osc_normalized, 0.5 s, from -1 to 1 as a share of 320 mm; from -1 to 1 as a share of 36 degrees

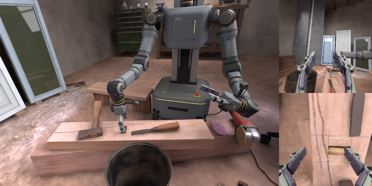R 565 -249 226, -6 9 -99, 95 32 -3, 106. L 538 142 458, 38 -81 44, -92 -38 9, 58. Camera 1164 87 741, -84 -33 -43, -34 94 -5

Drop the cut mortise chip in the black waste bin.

[-0.023, -0.005, 0.046, 0.000, 0.000, 0.000, -0.99, 0.000, 0.000, 0.000, 0.000, 0.000, 0.000, -0.09]
